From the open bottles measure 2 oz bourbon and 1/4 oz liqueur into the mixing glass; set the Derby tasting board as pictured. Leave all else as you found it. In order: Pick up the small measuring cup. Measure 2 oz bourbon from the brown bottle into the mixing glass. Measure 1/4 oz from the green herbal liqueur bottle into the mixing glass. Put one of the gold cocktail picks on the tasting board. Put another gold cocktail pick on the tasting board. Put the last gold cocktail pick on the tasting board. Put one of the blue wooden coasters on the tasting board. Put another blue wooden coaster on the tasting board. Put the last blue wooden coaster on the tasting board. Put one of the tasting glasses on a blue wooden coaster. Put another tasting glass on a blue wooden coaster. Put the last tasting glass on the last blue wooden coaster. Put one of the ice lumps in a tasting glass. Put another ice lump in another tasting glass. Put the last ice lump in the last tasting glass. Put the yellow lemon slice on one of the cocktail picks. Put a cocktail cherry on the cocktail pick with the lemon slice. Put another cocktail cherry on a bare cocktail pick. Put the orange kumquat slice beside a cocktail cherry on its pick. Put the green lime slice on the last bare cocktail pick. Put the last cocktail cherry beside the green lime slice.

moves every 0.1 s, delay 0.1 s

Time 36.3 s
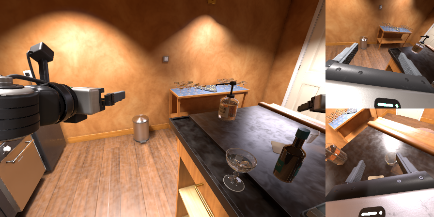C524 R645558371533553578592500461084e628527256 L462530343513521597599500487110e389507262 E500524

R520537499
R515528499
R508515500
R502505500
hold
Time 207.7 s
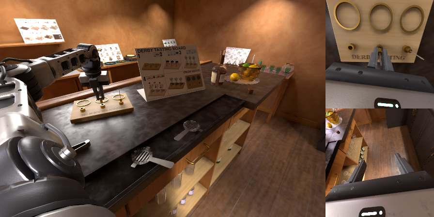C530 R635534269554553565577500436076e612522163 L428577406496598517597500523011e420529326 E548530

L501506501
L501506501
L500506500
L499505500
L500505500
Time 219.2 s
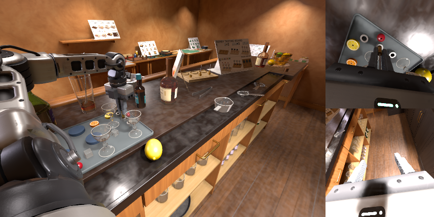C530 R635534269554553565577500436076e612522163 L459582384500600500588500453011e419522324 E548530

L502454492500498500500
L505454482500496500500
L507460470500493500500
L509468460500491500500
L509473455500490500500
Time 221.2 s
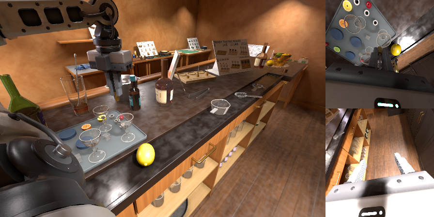C530 R635534269554553565577500436076e611522162 L466548355500600500597500474011e412503306 E548530

B542500499
B546500500
B550500500
B555500500
B559500499
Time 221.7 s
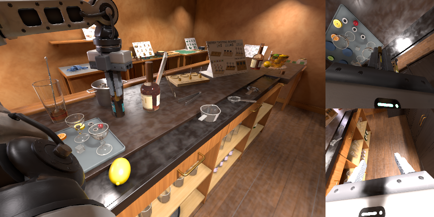C530 R635534269554553565577500436076e610522161 L466548355500600500597500474011e411503305 E548530

B563500499
B566500499
B568500500
B570500500
B572500500
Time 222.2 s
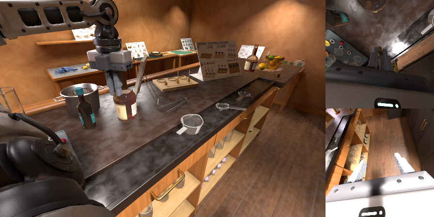C530 R635534269554553565577500436076e609522160 L466548355500600500597500474011e410503305 E548530

B574500499
B575500499
B576500499
B575500500
B575500500
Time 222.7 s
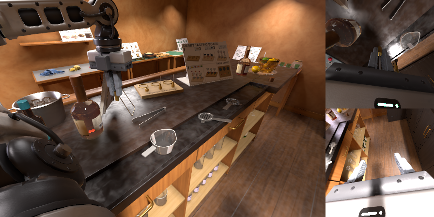C530 R635534269554553565577500436076e609522160 L466548355500600500597500474011e410503304 E548530

B574500500
B573500499
B570500499
B568500499
B566500500
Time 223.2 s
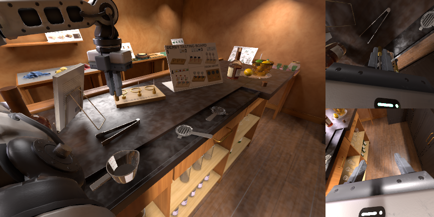C530 R635534269554553565577500436076e609522160 L466548355500600500597500474011e410503305 E548530

B563500500
B559500500
B555500499
B551500499
B546500500
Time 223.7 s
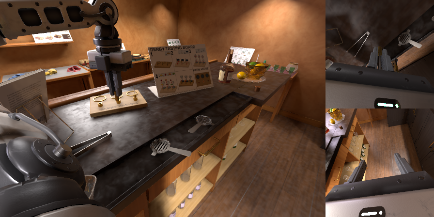C530 R635534269554553565577500436076e610522161 L466548355500600500597500474011e411503305 E548530

B542500500
B537500500
B531500499
B525500500
B520500500
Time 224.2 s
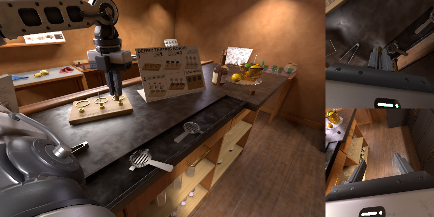C530 R635534269554553565577500436076e611522162 L466548355500600500597500474011e412503306 E548530

B515500500
B509500500
hold
hold
hold
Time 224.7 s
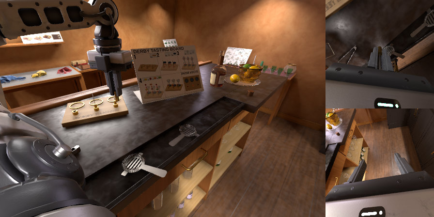C530 R635534269554553565577500436076e612522163 L466548355500600500597500474011e413503307 E548530

hold
hold
hold
hold
L489504506500498500500
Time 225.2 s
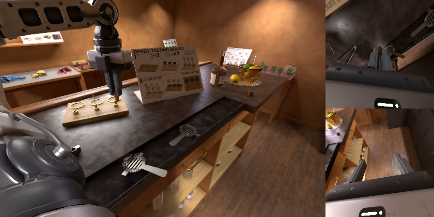C530 R635534269554553565577500436076e612522163 L466548355500600500597500474011e413503307 E548530

L478509513500495500500
L467514519500493500500
L461517522500491500500
L458518524500491500500
L457517524500491501500
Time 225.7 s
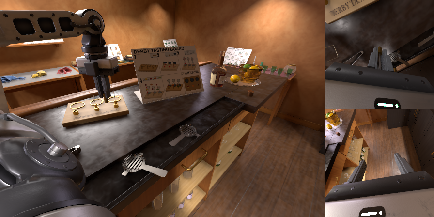C530 R635534269554553565577500436076e612522163 L451554364500600499599499486011e410504305 E548530

L457517524501491501500
L457518524501490501500
L457518524500490500500
L457518524500491500500
L457518525501491501500
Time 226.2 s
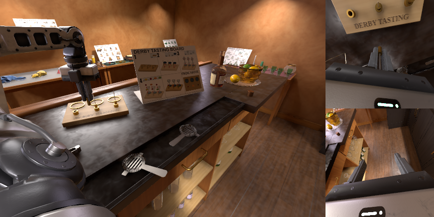C530 R635534269554553565577500436076e612522163 L428564376500600499600500503011e410508306 E548530

L458518524501491501500
L458518524500491501500
L460517524500491500500
L470518518500493500500
L482518510500496501500
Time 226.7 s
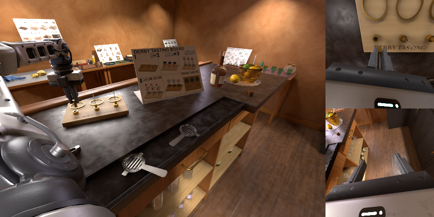C530 R635534269554553565577500436076e612522163 L406573388501600500598500520011e413517316 E548530

L493511505
hold
L500500500501500500500
hold
hold
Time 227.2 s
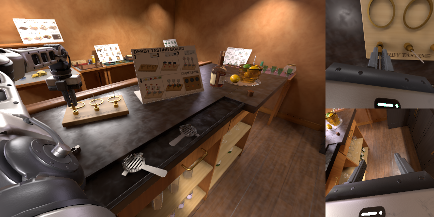C530 R635534269554553565577500436076e612522163 L403577390500600500598500521011e415521319 E548530

hold
L501502501
L501504501
L500506501
L500506500
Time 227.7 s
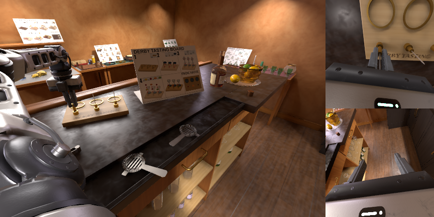C530 R635534269554553565577500436076e612522163 L403578390500600500598500521011e414521319 E548530

L500505500
L500505500
L500506500
L500506500
L500505500
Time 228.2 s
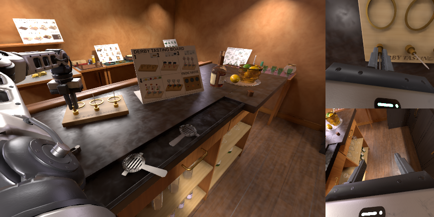C530 R635534269554553565577500436076e612522163 L403582390500600500598500521011e414522319 E548530

L500505500
hold
hold
L500500500
hold
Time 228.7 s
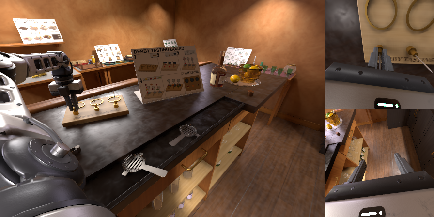C530 R635534269554553565577500436076e612522163 L403583390500600500598500521011e414522319 E548530

L500500500500500500515
hold
hold
hold
L500499500
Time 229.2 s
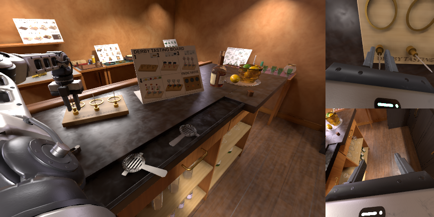C530 R635534269554553565577500436076e612522163 L403583390500600500598500521026e414522319 E548530

L500491500
L500480500
L500466499
L502457498e501492499
L516460492502506499500e493486487
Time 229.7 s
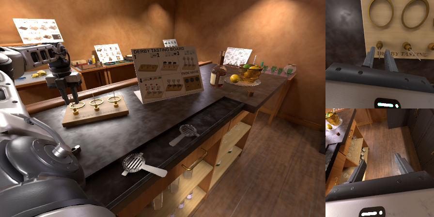C530 R635534269554553565577500436076e612522163 L403573390500600500598500521026e415520319 E548530

L532471485503512499500
L541481478504515498500
L546488475504516498500
L548490474504517497500
L548490475504518497500
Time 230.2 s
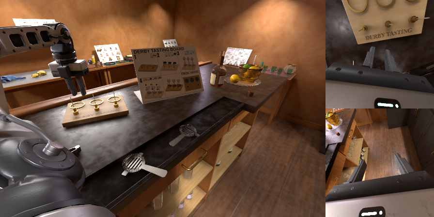C530 R635534269554553565577500436076e612522163 L422560381502600507600498498026e409511308 E548530

L548490475505518497500
L549490475505518497500
L549489475504517497500
L549489475504517497500e496503495
L549489475504518497500e497505499
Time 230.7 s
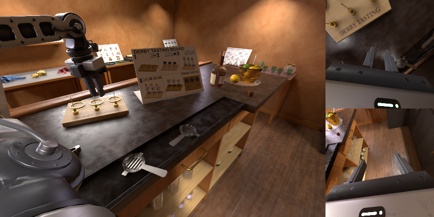C530 R635534269554553565577500436076e612522163 L447554368509599514594496467026e406508299 E548530

L547490475504518497500e499505503
L540492479504515497500
L531493484503511498500
L518496491501506499500
hold
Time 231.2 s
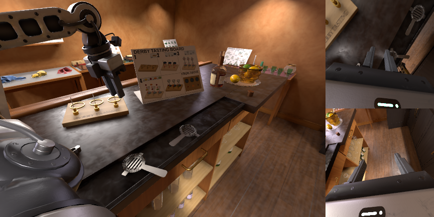C530 R635534269554553565577500436076e612522163 L467549357517597517582496443026e405510300 E548530

hold
hold
B499500500
B496500500
B491500500
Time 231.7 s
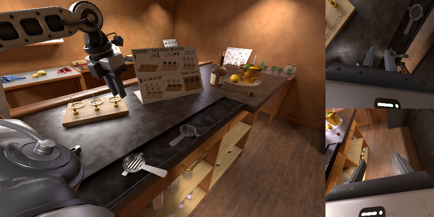C530 R635534269554553565577500436076e612522163 L468549357517597517582496443026e406510301 E548530

B485500500
B480500500
B476500500
B472500500
B467500500
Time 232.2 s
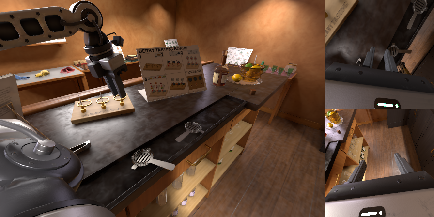C530 R635534269554553565577500436076e613522164 L468549357517597517582495443026e407510302 E548530

B463500500
B459500500
B455500500
B450500500
B447500500
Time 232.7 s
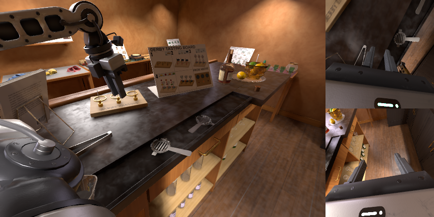C530 R635534269554553565577500436076e614522165 L468550357517597517582496443026e407510302 E548530

B444500500
B440500501
B437500501
B435500500
B433500500
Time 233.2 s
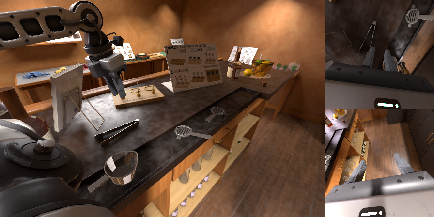C530 R635534269554553565577500436076e615522165 L468549357517597517582495443026e408510303 E548530

B430500500
B428500500
B426500500
B425500500
B425500500
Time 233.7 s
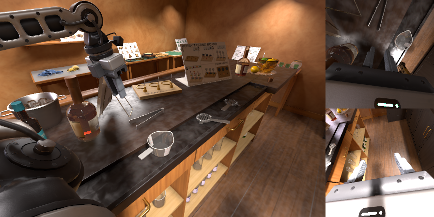C530 R635534269554553565577500436076e615522166 L468549357517597517582496443026e409510303 E548530

B424500500
B424500500
B423500500
B424500501
B424500501
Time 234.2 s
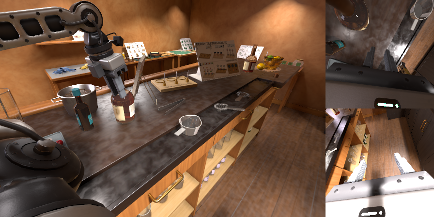C530 R635534269554553565577500436076e615522166 L468549357517597517582496443026e409510304 E548530

B426500500
B427500500
B428500500
B430500500
B432500500
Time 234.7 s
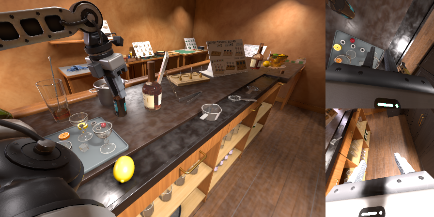C530 R635534269554553565577500436076e615522166 L468549357517597517582495443026e408510303 E548530

B435500500
B437500500
B440500500
B443500500
B447500500
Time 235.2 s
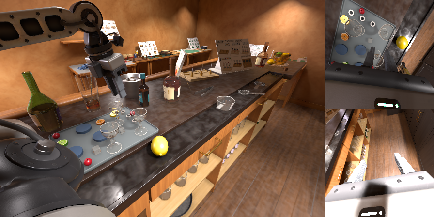C530 R635534269554553565577500436076e614522165 L468549357517597517582495443026e408510303 E548530

B451500501
B455500501
B458500500
B462500500
B467500500
